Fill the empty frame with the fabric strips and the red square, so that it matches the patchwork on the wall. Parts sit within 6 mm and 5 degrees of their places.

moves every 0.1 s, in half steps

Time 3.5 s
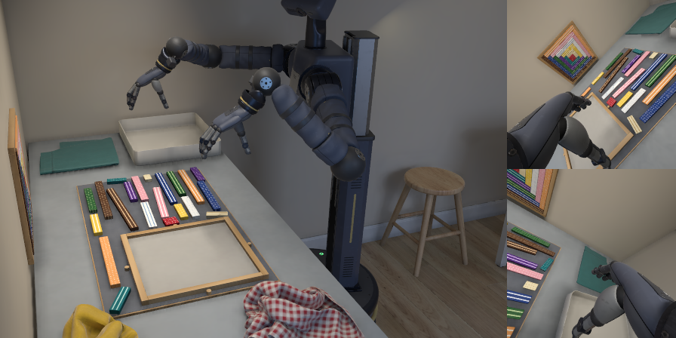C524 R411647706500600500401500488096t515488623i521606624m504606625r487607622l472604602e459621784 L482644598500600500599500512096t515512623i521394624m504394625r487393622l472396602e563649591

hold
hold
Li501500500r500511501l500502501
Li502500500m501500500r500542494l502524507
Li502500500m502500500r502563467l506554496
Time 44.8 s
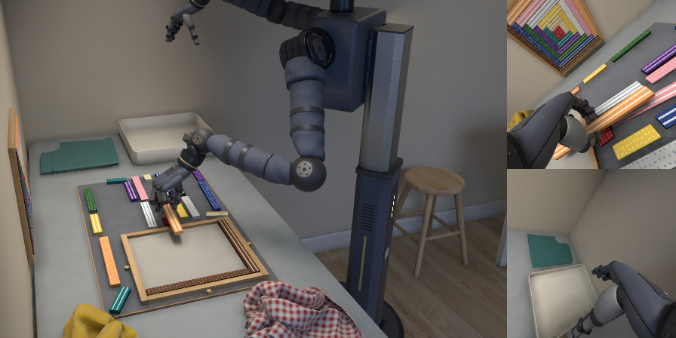C524 R439596738500600500412500548096t515488623i521606624m504606625r487607622l472604602e522575772 L439688597499600500594501535021t515471624i524436626m506436626r490460563l479461557e535647570

L486498394491500514500e531470466
L487500396491500517500e534474475
L486500394488500519500e532476482
L486500394488500519500
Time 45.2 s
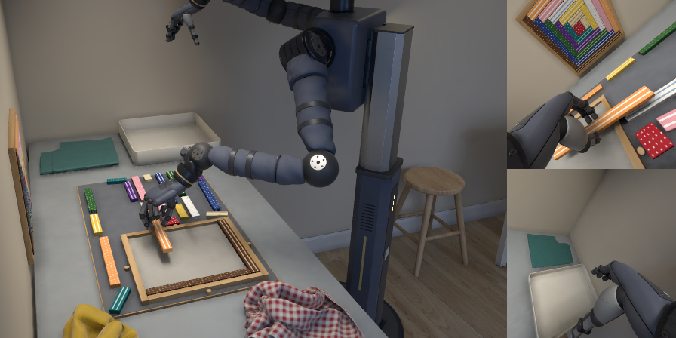C524 R439596738500600500412500548096t515488623i521606624m504606625r487607622l472604602e522575772 L435688575488599493593513534021t515471624i524436626m506436626r490460563l479461557e542641564

L487502396486500518500
L487502399486500518500
L489504410488500519500
L492502432491500517500
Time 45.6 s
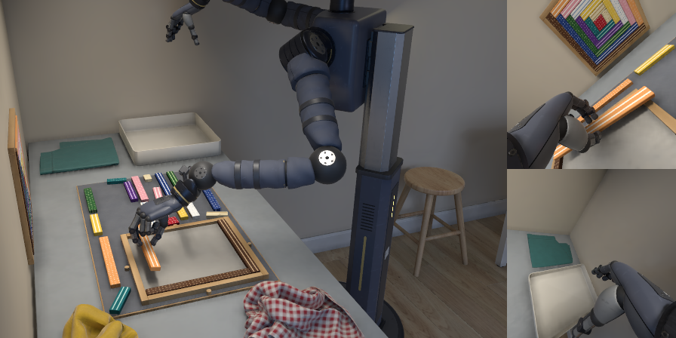C524 R439597738500600500412500548096t515488623i521606624m504606625r487607622l472604602e522575772 L432689553475596484590528532021t515471624i524436626m506436626r490460563l479461557e546638562

L496502460492500510500
L499500484
hold
hold
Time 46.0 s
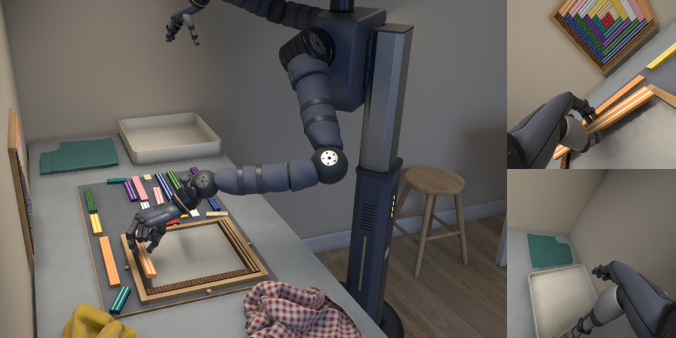C524 R439597738500600500412500548096t515488623i521606624m504606625r487607622l472604602e522575772 L431689547471594481589533531021t515471624i524436626m506436626r490460563l479461557e546638563

hold
L499510501
L499520501499500501500
L499522501
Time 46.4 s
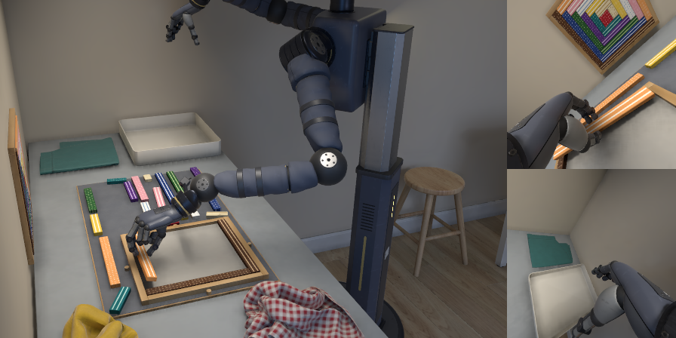C524 R439597738500600500412500548096t515488623i521606624m504606625r487607622l472604602e522575772 L431692548471594481589534531021t515471624i524436626m506436626r490460563l479461557e546640564

L499518501
L498512504
L498506507
L498504507504500502500
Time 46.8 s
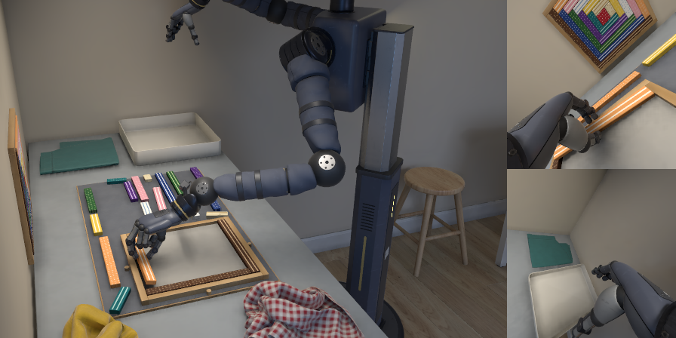C524 R439597738500600500412500548096t515488623i521606624m504606625r487607622l472604602e522575772 L431694548471594481589534531021t515471624i524436626m506436626r490460563l479461557e545642566

L501506501508500503500
L501506499511500503500i500502499r500499499l500499499
L500506497508500503500t500499500
L500502497504500502500t500501500i500499500m500499500r500499500l501500500
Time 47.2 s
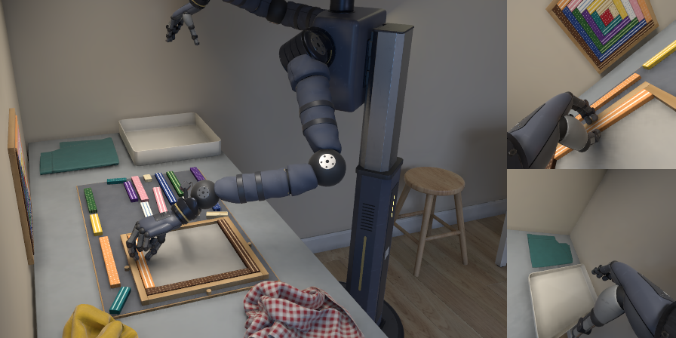C524 R439596738500600500412500548096t515488623i521606624m504606625r487607622l472604602e522575772 L431695549469594487588534533015t515468624i524438625m506438625r490459563l479460557e546641565

Lt500504501i500496501m500496500r500500502l500500501
L500496500t500508501i500493501m500493500l500500502
Li500494500m500494500r500500502l500500502
Lt500504500r500500502
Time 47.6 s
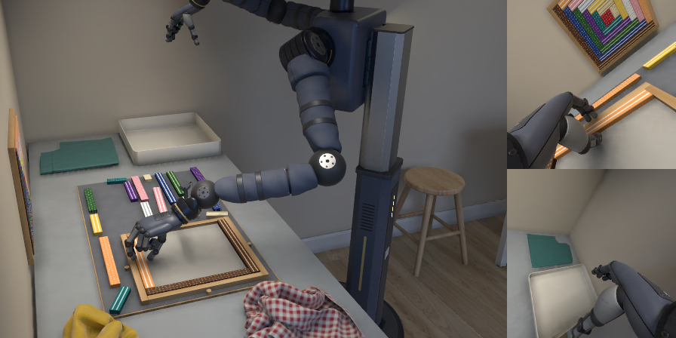C524 R439597738500600500412500548096t515488623i521606624m504606625r487607622l472604602e522575772 L431695549469594487588534533029t515475625i524431625m506431625r490459565l479460559e546641565

Ll500501501
hold
L500500500
L493500498
L485500495
L488500495
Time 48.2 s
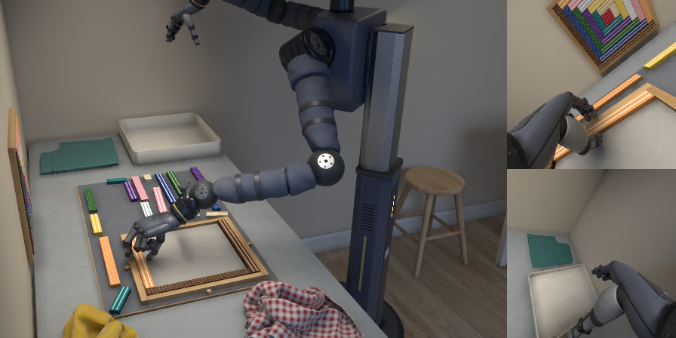C524 R439596738500600500412500548096t515488623i521606624m504606625r487607622l472604602e522575772 L429695548469594487588534533031t515476624i524430625m506430625r490459566l478461560e544641565

L493500498
L500498500
L504494502
L506480503
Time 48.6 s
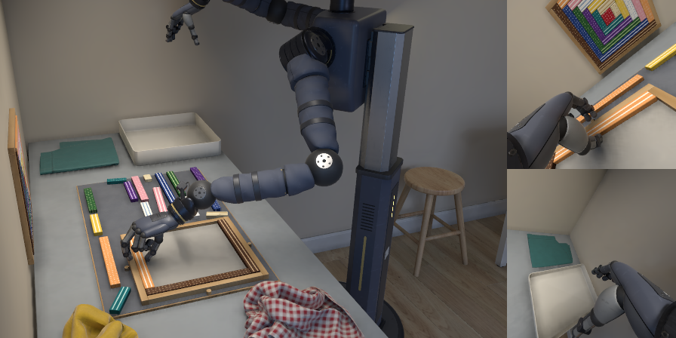C524 R439597738500600500412500548096t515488623i521606624m504606625r487607622l472604602e522575772 L429695548469594487588534533031t515477624i524430625m506430625r490459566l478461560e544641564

L503468503501500499500t500499500e505478482
L490472501505500493500t500496500i500501500m500501500r500500499l501500499e483470469
L473486500506500486500t500498500i500502500m500502500r499500500l501500500e457466464
L452492503508500479500t500497500i500501500r500500499l500500499e427460461
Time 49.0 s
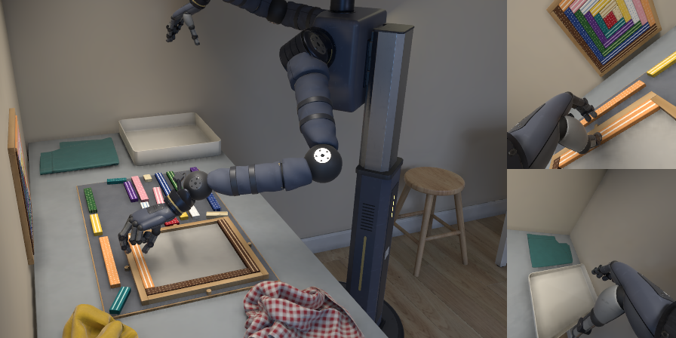C524 R439597738500600500412500548096t515488623i521606624m504606625r487607622l472604602e522576772 L427690548473596490590529534028t515474624i524431625m506431625r490460566l479461559e540635559

L437494505508500476500t500501500i500501500r500500501l500500501e406454464
L430500506510500475500t500501500e394452475
L435506505511500474500e394456488
L446506503510500478500
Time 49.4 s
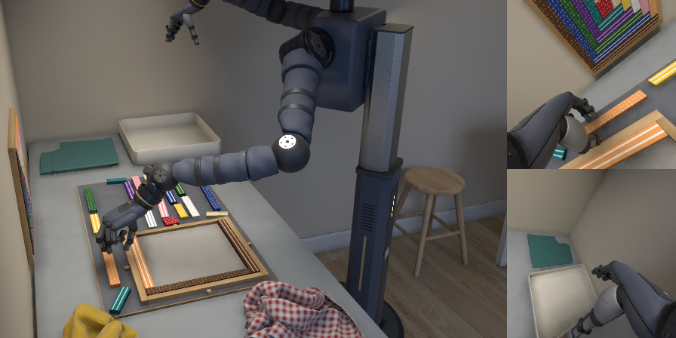C524 R439596738500600500412500548096t515488623i521606624m504606625r487607622l472604602e522575772 L413690550491600497593509535027t515474624i524432625m506432625r490460566l479461560e519626554

L463504501507500483500
L482502500503500492500
hold
hold
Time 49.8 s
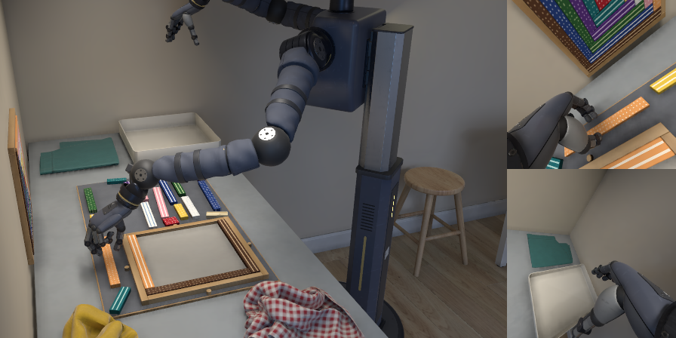C524 R439597738500600500412500548096t515488623i521606624m504606625r487607622l472604602e522575772 L409691550499600500594501535027t515474624i524432625m506432625r490460566l479461560e510623554

L500498500500500500500
hold
hold
L501514499
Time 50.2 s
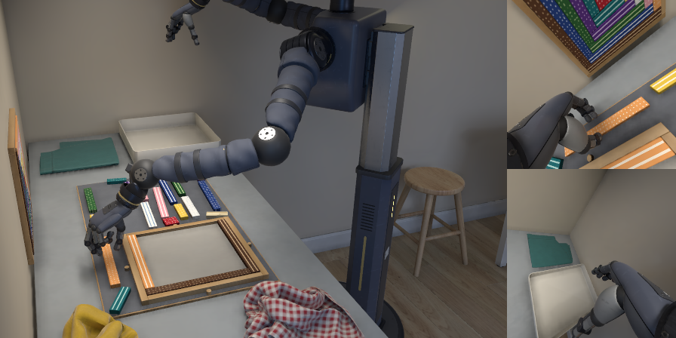C524 R439597738500600500412500548096t515488623i521606624m504606625r487607622l472604602e522575772 L409691550500600500594500535027t515474624i524432625m506432625r490460566l479461560e510623554

L501526499499500499500
L500532500
L500528500
L501520501
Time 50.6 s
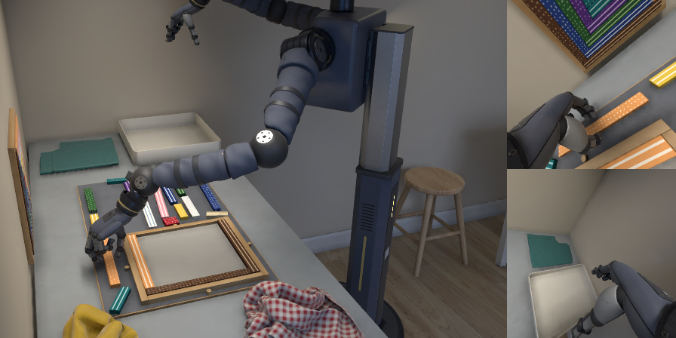C524 R439597738500600500412500548096t515488623i521606624m504606625r487607622l472604602e522575772 L409697550500600500594500535027t515474624i524432625m506432625r490460566l479461560e509626556

L500510500
L500502500
hold
Lt500496500i500504500m500504500
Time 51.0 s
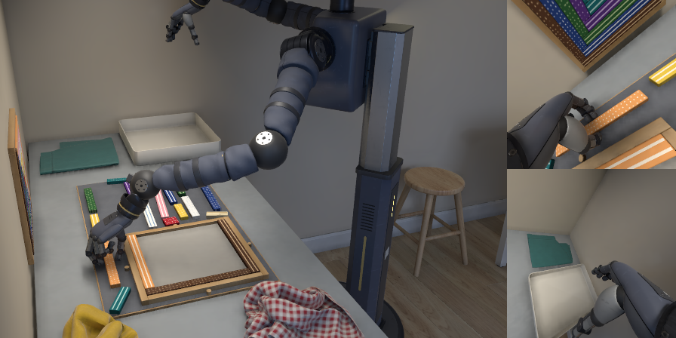C524 R439597738500600500412500548096t515488623i521606624m504606625r487607622l472604602e522575772 L409698550500600500594500535027t515474624i524432625m506432625r490460566l479461560e508626557

Lt500495500m500505500
Lt500495500i500505500m500505500
Lt500500499i500505500m500501500
Lt500497499i500501500m500501499r500500499l500500499
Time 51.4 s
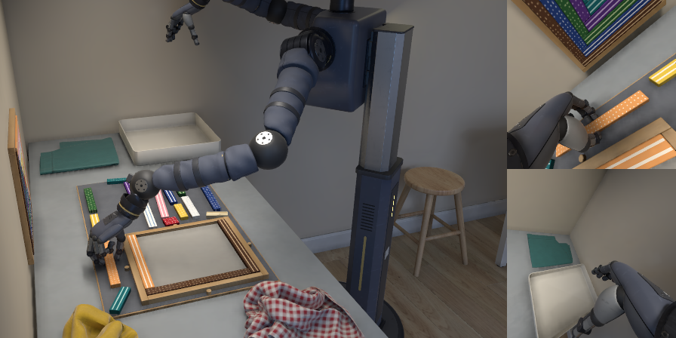C524 R439597738500600500412500548096t515488623i521606624m504606625r487607622l472604602e522575772 L409698550500600500594500535022t515473624i524437626m506436626r490460566l479461560e509626557

Lt500496499r500500498l500500498
L500498500i500499499r500500497
L500486500l500499498
L501472501
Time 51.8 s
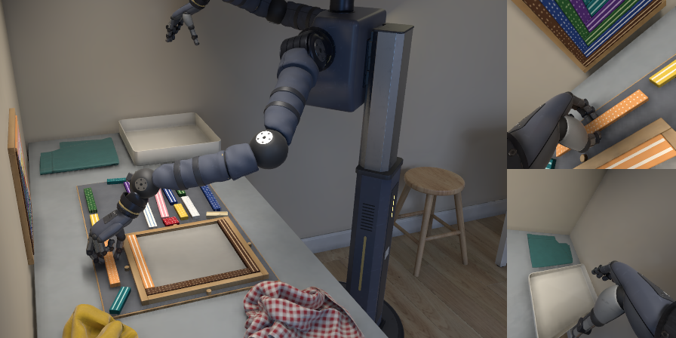C524 R439597738500600500412500548096t515488623i521606624m504606625r487607622l472604602e522575772 L409696550500600499594500535021t515471624i524435625m506435625r490460564l478460557e509626557

L507472507501490499500
L514480512502480496500
L522480518502470493500
L530476524502464490500e507502499
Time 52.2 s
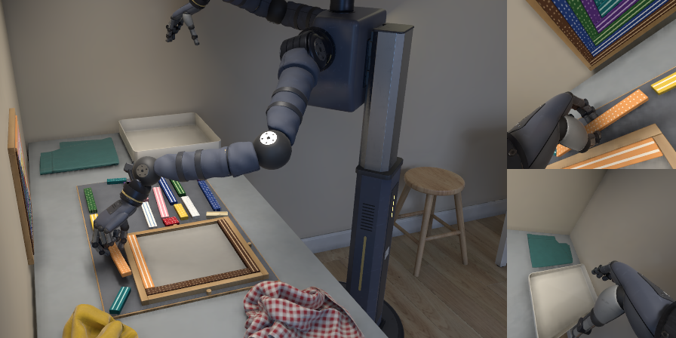C524 R439597738500600500412500548096t515488623i521606624m504606625r487607622l472604602e522575772 L412691553504600501586496550021t515471624i524435625m506435625r490460563l478460557e511626556

L534478529503462492500
L534484529505462490500
L535490530505462490500
L534494529505462490500
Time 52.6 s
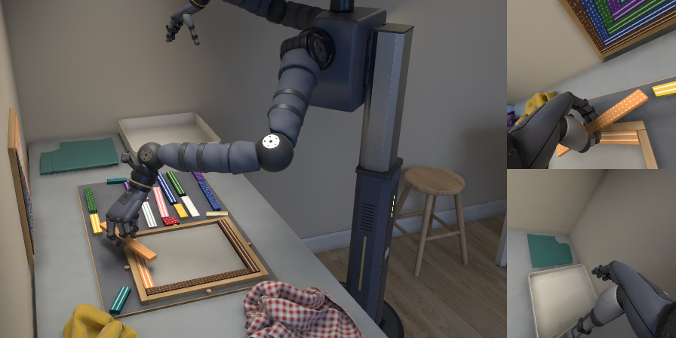C524 R439596738500600500412500548096t515488623i521606624m504606625r487607622l472604602e522575772 L420688559509599506569490572021t515471624i524435625m506435625r490460563l478460557e512628557

L534498529506462492500
L535500530506464492500
L537500529506464492500
L537500529507462493500e498516513
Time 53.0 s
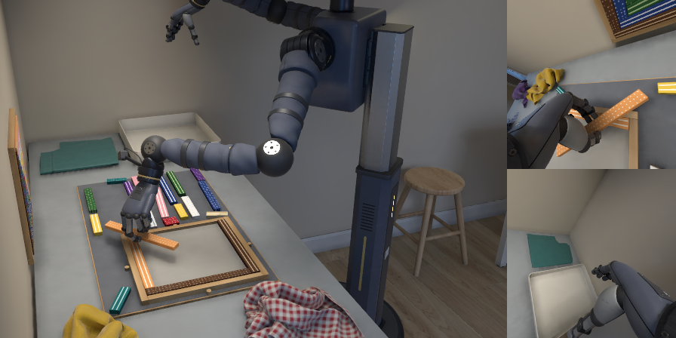C524 R439597738500600500412500548096t515488623i521606624m504606625r487607622l472604602e522575772 L428688565511598513545483587021t515471624i524435625m506435625r490460563l478460557e512632560

L535500527507462493500
L535502527509462492500
L535500530510464493500
L537500529509464495500
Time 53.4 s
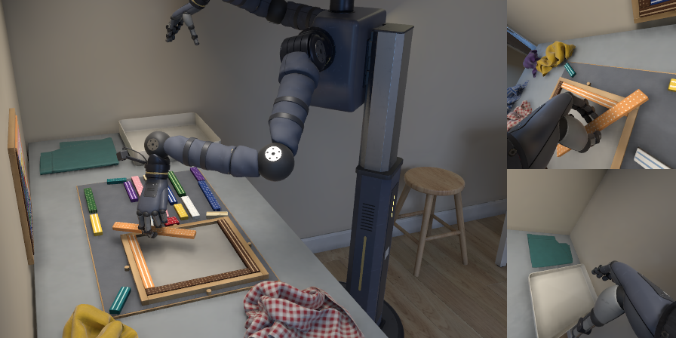C524 R439597738500600500412500548096t515488623i521606624m504606625r487607622l472604602e522575772 L435688572510597523519476595021t515471624i524435625m506435625r490460563l478460557e513637563

L535500527507462496500
L537502529509462498500
L537502529510462496500
L538502527510462496500e516516512
